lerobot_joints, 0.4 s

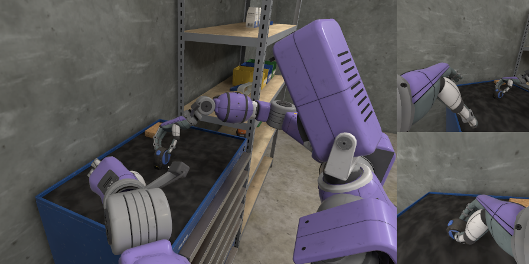R joints 123 52 -85 83 104 -46 38, 649 -159 1021, -4 64 -76, 100 4 -1, 34, tips 15 21 125, 21 71 126, 4 70 125, -12 69 122. L joints 79 72 -11 121 94 -58 47, 492 206 1171, 22 -70 -68, -93 5 -35, 96, tips 15 12 123, 21 -106 124, 4 -106 125, -13 -107 122. Torso joints 360. Camera 191 549 1497, 37 -82 -44, -90 -43 3
{"right_j1.pos": 123.0, "right_j2.pos": 52.4, "right_j3.pos": -85.4, "right_j4.pos": 83.3, "right_j5.pos": 104.0, "right_j6.pos": -45.6, "right_j7.pos": 37.7, "right_grip.pos": 36, "right_thumb_x.pos": 15.2, "right_thumb_y.pos": 21.4, "right_thumb_z.pos": 124.6, "right_index_x.pos": 21.1, "right_index_y.pos": 70.9, "right_index_z.pos": 125.7, "right_middle_x.pos": 3.8, "right_middle_y.pos": 70.2, "right_middle_z.pos": 125.5, "right_ring_x.pos": -12.3, "right_ring_y.pos": 69.2, "right_ring_z.pos": 121.9, "left_j1.pos": 78.6, "left_j2.pos": 71.9, "left_j3.pos": -11.1, "left_j4.pos": 120.5, "left_j5.pos": 93.6, "left_j6.pos": -58.0, "left_j7.pos": 47.2, "left_grip.pos": 100, "left_thumb_x.pos": 15.0, "left_thumb_y.pos": 12.0, "left_thumb_z.pos": 123.1, "left_index_x.pos": 21.1, "left_index_y.pos": -105.6, "left_index_z.pos": 124.2, "left_middle_x.pos": 4.0, "left_middle_y.pos": -106.2, "left_middle_z.pos": 125.3, "left_ring_x.pos": -12.6, "left_ring_y.pos": -106.9, "left_ring_z.pos": 121.5, "t1.pos": 360.4}

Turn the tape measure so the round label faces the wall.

{"right_j1.pos": 131.5, "right_j2.pos": 58.9, "right_j3.pos": -84.8, "right_j4.pos": 90.4, "right_j5.pos": 95.7, "right_j6.pos": -51.6, "right_j7.pos": 55.5, "right_grip.pos": 77, "right_thumb_x.pos": 14.8, "right_thumb_y.pos": 2.1, "right_thumb_z.pos": 124.7, "right_index_x.pos": 21.1, "right_index_y.pos": 91.4, "right_index_z.pos": 125.8, "right_middle_x.pos": 3.8, "right_middle_y.pos": 91.8, "right_middle_z.pos": 125.5, "right_ring_x.pos": -12.3, "right_ring_y.pos": 91.0, "right_ring_z.pos": 122.0, "left_j1.pos": 78.8, "left_j2.pos": 71.8, "left_j3.pos": -11.1, "left_j4.pos": 120.5, "left_j5.pos": 93.6, "left_j6.pos": -58.0, "left_j7.pos": 47.2, "left_grip.pos": 100, "left_thumb_x.pos": 15.0, "left_thumb_y.pos": 12.0, "left_thumb_z.pos": 123.1, "left_index_x.pos": 21.1, "left_index_y.pos": -105.6, "left_index_z.pos": 124.2, "left_middle_x.pos": 4.0, "left_middle_y.pos": -106.2, "left_middle_z.pos": 125.3, "left_ring_x.pos": -12.6, "left_ring_y.pos": -106.9, "left_ring_z.pos": 121.5, "t1.pos": 360.0}
